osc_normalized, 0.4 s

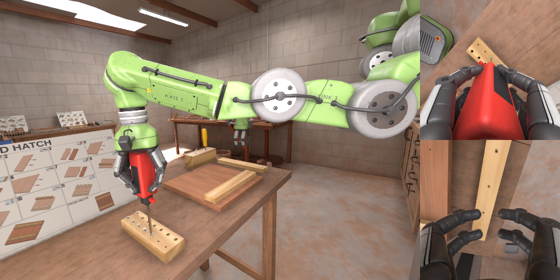R 598 -244 109, 0 0 -100, 0 -100 0, 24, tips 18 -20 130, 18 20 131, -18 20 131, -18 -20 131. L 632 399 170, -2 -2 -100, 85 53 -2, 18, tips 20 16 144, 18 -18 145, -18 -17 145, -18 18 145. Base. Camera 288 699 364, 46 -86 -21, -89 -46 -6

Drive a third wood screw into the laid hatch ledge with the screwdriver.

[0.002, 0.000, -0.002, 0.000, 0.000, 0.000, 0.62, 0.000, 0.000, 0.000, 0.000, 0.000, 0.000, 0.000, 0.000, 0.000, 0.000, 0.000, 0.000, 0.009, 0.006, 0.051, 0.000, 0.000, 0.000, 0.94, 0.000, 0.000, 0.000, 0.000, 0.000, 0.000, 0.000, 0.000, 0.000, 0.000, 0.000, 0.000, 0.000, 0.000, 0.000]
